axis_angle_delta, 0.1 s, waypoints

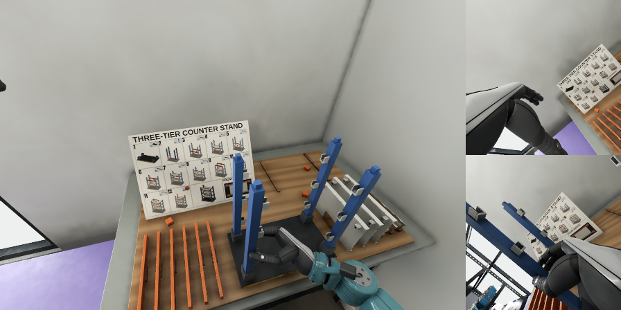R 326 -126 991, 7 100 3, 100 -7 -2, 14, tips 17 33 122, 25 62 124, 6 63 123. L 418 221 1355, 0 0 -100, -100 0 0, 96, tips 15 12 123, 21 -106 124, 4 -106 125. Base. Head -16 38. Camera 131 -24 1437, 76 -22 -61, -27 -96 0

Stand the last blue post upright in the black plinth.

right position: -0.1 0.0 -1.0; gripper: 0.0; thumb: 0.2 2.2 -1.0; index: -0.2 -1.1 -0.4; middle: -0.1 -1.0 -0.4
left position: -0.1 0.0 -0.1; rotation: 0.96 -0.29 0.03 0.1
base: 0.0 0.0 0.0
head: 0.4 0.2
